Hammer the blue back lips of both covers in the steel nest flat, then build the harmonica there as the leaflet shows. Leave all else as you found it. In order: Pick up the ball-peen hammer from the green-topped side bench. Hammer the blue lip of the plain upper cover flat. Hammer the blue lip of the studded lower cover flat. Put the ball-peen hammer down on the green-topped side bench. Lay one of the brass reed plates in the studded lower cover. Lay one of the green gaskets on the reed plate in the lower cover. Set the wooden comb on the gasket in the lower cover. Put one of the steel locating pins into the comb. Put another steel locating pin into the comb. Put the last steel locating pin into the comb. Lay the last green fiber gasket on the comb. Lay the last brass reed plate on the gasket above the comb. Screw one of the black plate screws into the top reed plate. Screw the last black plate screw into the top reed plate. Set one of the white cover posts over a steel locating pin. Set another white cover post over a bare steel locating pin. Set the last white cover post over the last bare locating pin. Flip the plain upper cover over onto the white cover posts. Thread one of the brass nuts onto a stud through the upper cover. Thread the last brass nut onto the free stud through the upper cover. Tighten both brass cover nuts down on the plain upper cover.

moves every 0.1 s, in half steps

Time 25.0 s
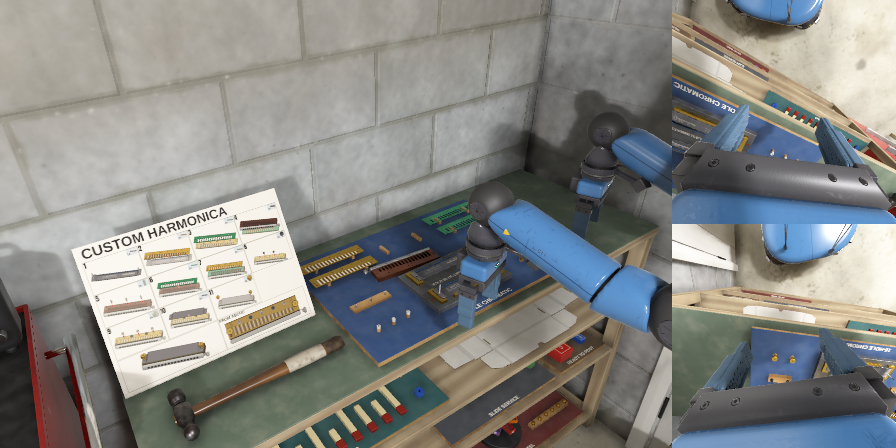C531 R637653489500600500436500423094e695619440 L564662436500600500436500423094e613615374

L500500500500500500460
R496492503505500504500 L489496490500494500460
R489480510511500514500 L474490476502486501460
R481466517519500525500 L454482456504474500460
R476454524527500532500 L436478439504464500463
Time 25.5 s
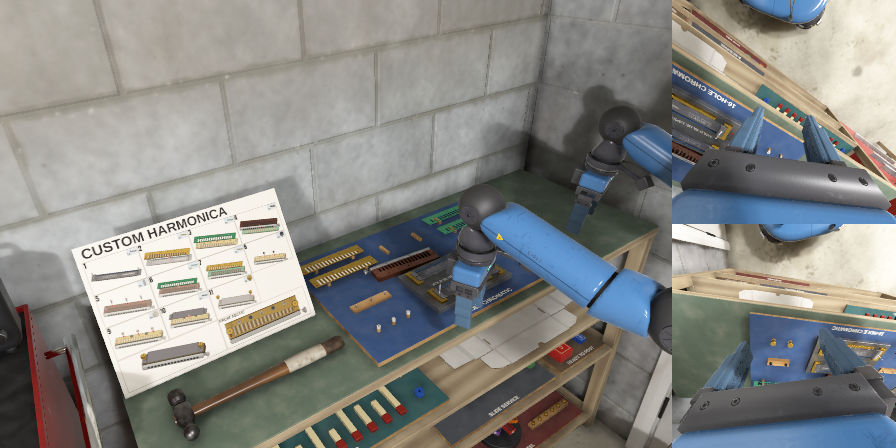C531 R634647492486598511436500423094e697619438 L557659429500600502448502415049e612616372

R472444527533500538500 L422474430506458501500
R470438530536500541500 L416470425506454501500
R469434532535500543500 L412470423506452501500
R469434532535500543500 L412470423505452503500
R471436528534500540500 L411470422504452502500
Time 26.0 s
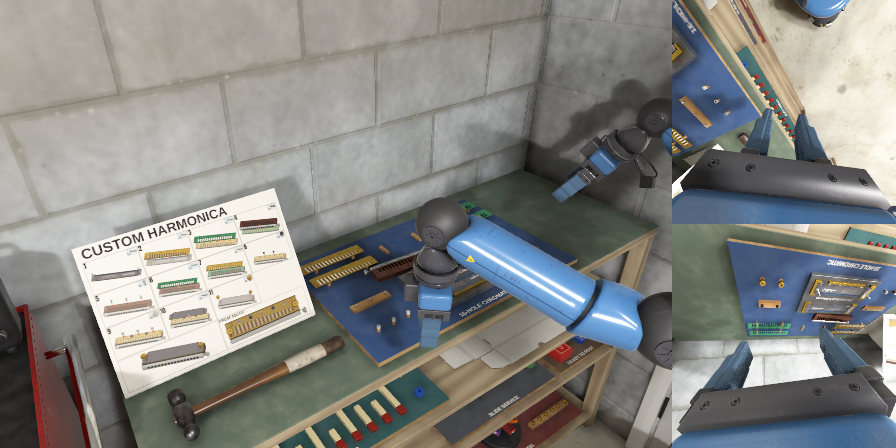C531 R625630500451577540436500423094e707619429 L533651408497600508490507401033e604614368

R475440526531500537500 L412470423504454500500
R479450521526500530500 L412470423506454501500
R484466515518500522500 L412470423505452503500
R492480507511500514500 L411470422505452503500
L412470423506454501500
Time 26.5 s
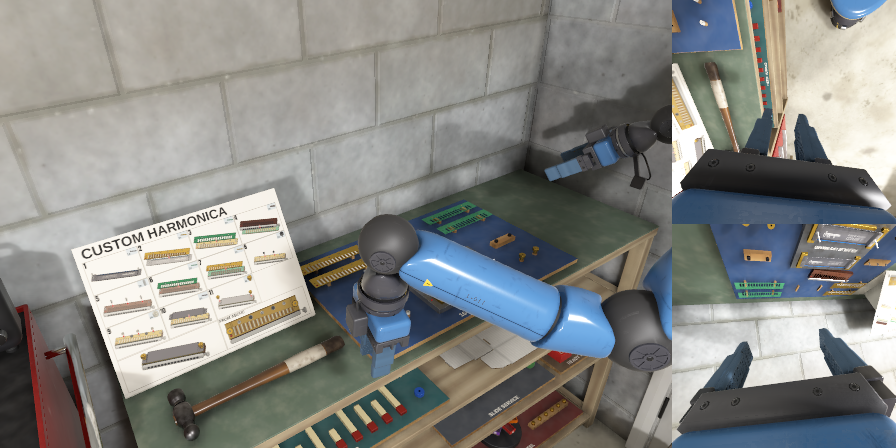C531 R621620504436557552436500423094e712617424 L508643386492599512535513407033e589609363

R499498502502500501500 L412470423506452501500
L413470421504452502500
R500500500 L418470426504456502500
L423472433505460503500
L440478445504466502500
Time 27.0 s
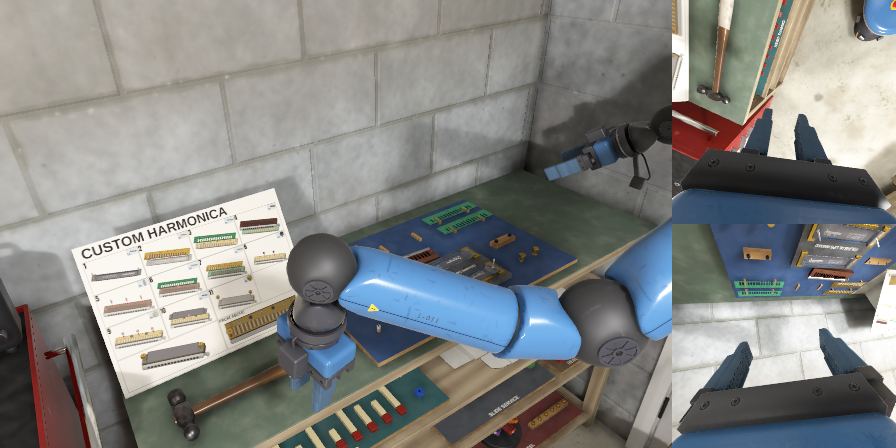C531 R621620504436557553436500423094e713617423 L486636366487598512570518431033e572599356

L457484460502476501500
L474490479502488501500
L492496494
hold
hold
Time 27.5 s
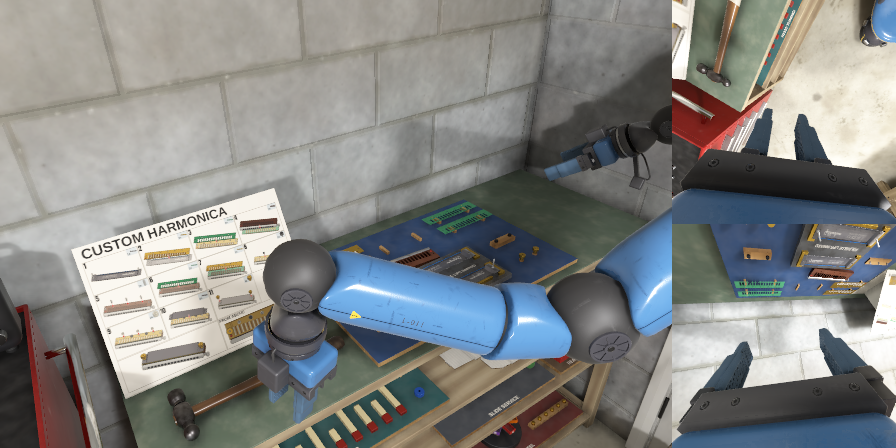C531 R621620504436557553436500423094e713617423 L481634362486598512575519437033e567594354

hold
B501504496
B505514486
L498500499500498500500 B510527473
B515539461
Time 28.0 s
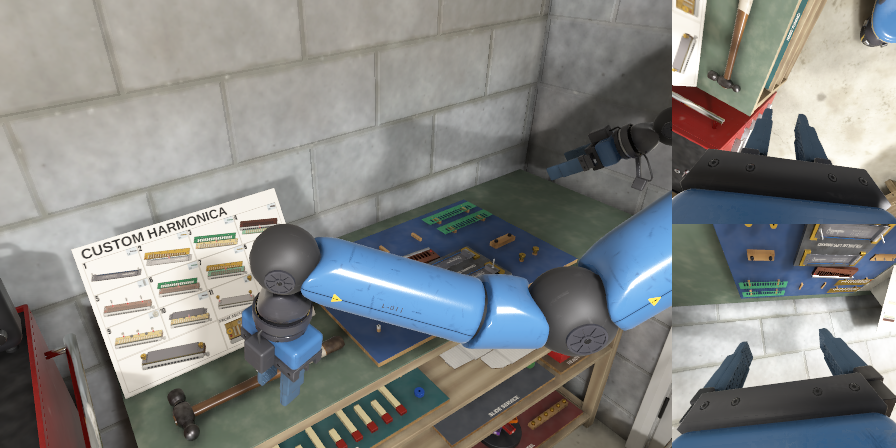C531 R622620504439556556432499427094e709617419 L475632370485598513572519433033e561595355

B519549452
B522554447
B522555445
B521552447
B519547453
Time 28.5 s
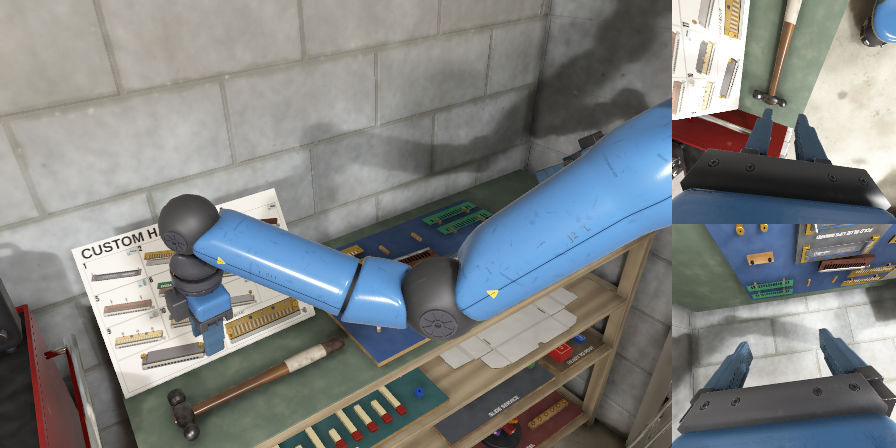C531 R617620498452557567419500442094e688617399 L445635397490598516557519420033e530594366

B515538461
B510527471
B505514485
hold
hold
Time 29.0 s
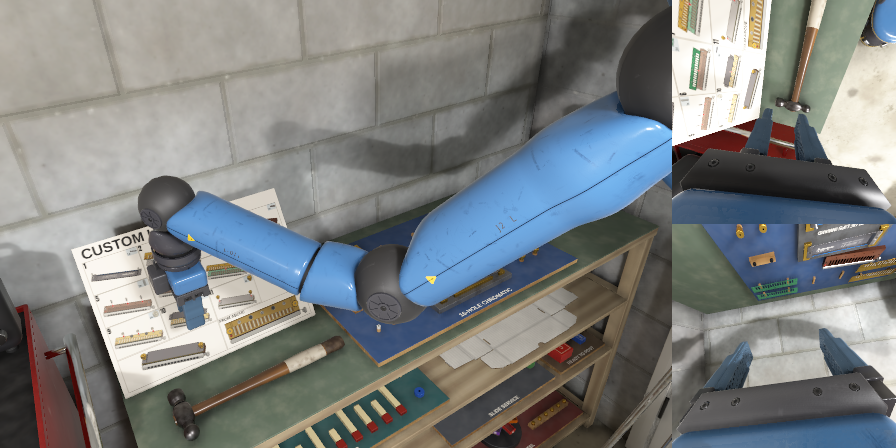C531 R616620498457557570415500448094e677617392 L437635409491598516551519416033e517594373

hold
hold
hold
hold
hold
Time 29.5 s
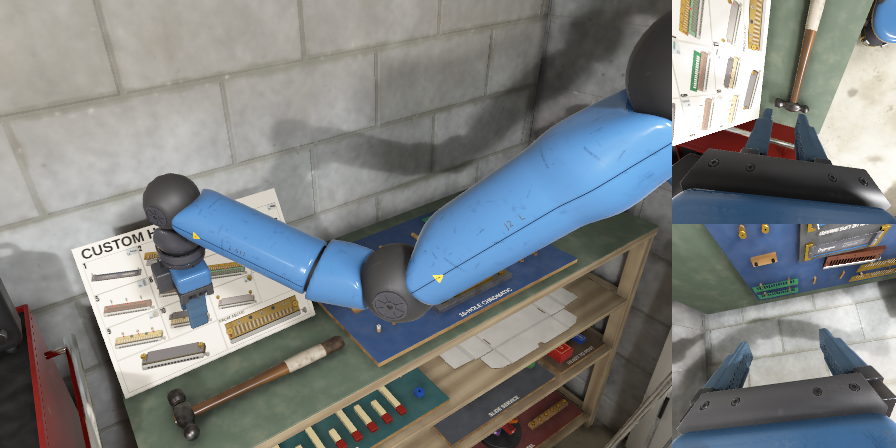C531 R617620498457557570415500448094e677617392 L438634409490598516551519416033e518595373

hold
hold
hold
R502502501 L502500501
R500512500e500512500 L500512500e500512500
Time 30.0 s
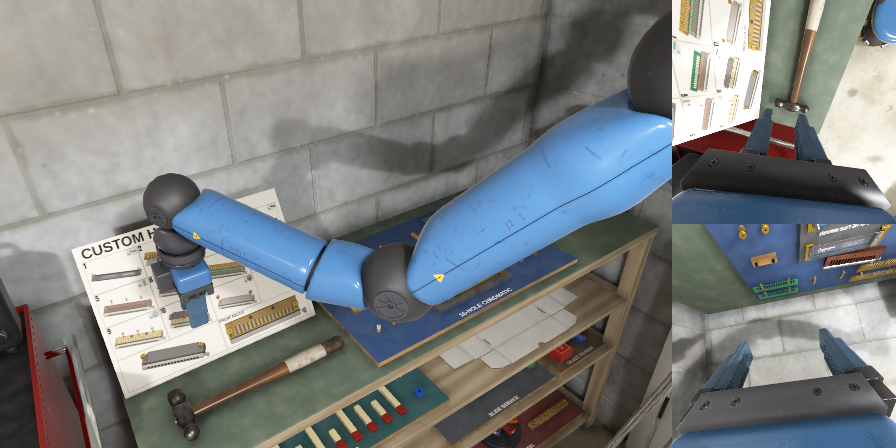C531 R617620498457557570415500448094e677617392 L439634409490598516551519416033e517594373

R498524499e500526500 L498526499e500526500
R498534499e500538500 L498536499e500536500
R500542500e501540498 L498544499e500540500
R500552500e503540495 L500552500e503542499
R502548501e502540496 L502546501e503542499
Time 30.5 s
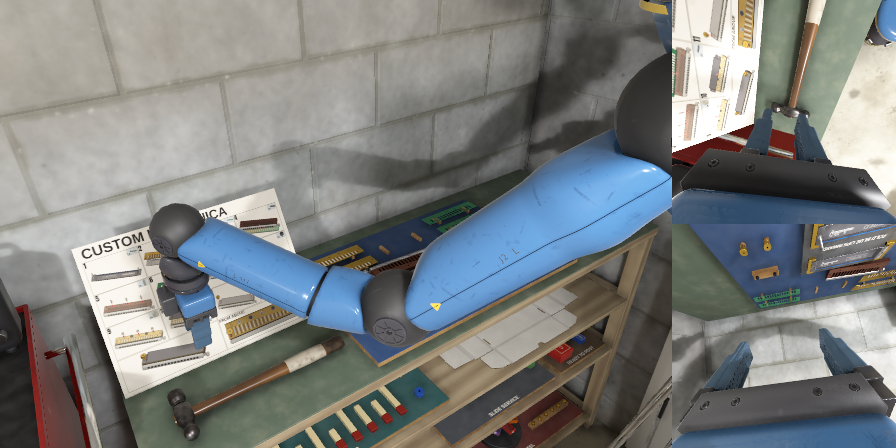C531 R617632498457557570415500448094e677627391 L438647409490598516551519416033e517604373

R503542499e500540500 L502540501e500540500
R500538500e500540500 L500538500e500540500
R498540499e500540500 L500540500e500540500
R500536500e499540502 L500536500e500540500
R500538500e500540500 L501536498e500540500
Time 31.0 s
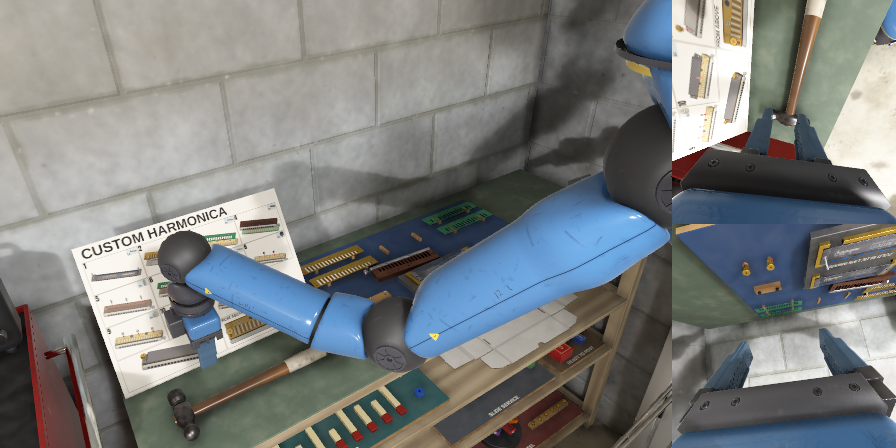C531 R617643498457557570415500448094e678638391 L438657409490598516551519416033e518615373

R500538500e500540500 L501536498e500540500
R501540498e500540500 L500540500e500540500
R501540498e500540500 L500542500e500540500
R500538500e500540500 L500538500e500540500
R500538500e500540500 L500538500e500540500
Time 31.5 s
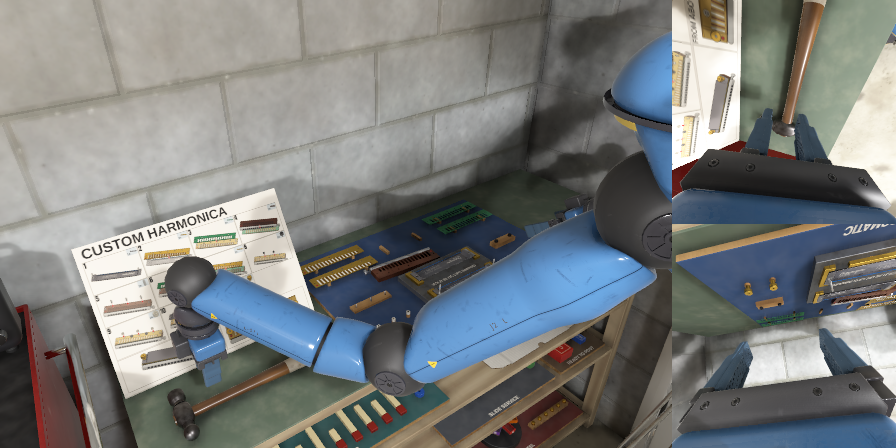C531 R617655498457557570415500448094e678649391 L438669409490598516551519416033e518627373

R500538500e499540502 L500538500e500540500
R502532501e498540504 L500530500e499538502
R502518501e497534505 L500518500e497530501
R500506500
hold
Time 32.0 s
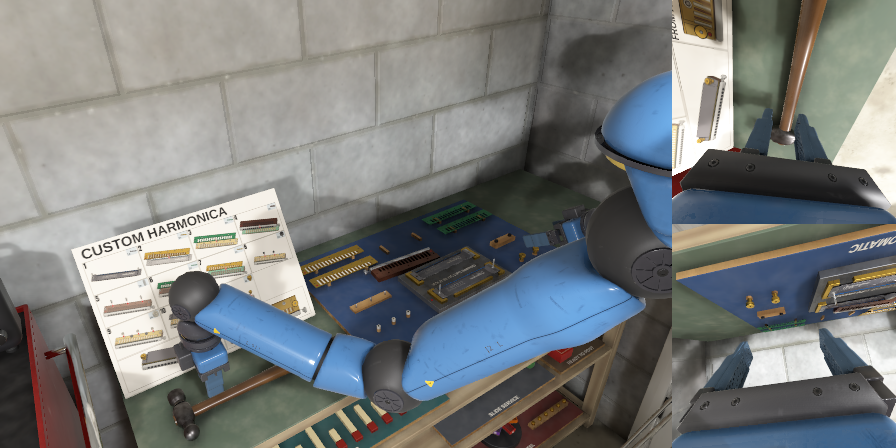C531 R617660498457557570415500448094e677658392 L438674409490598516551519416033e517635373

hold
hold
hold
hold
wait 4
L489512490
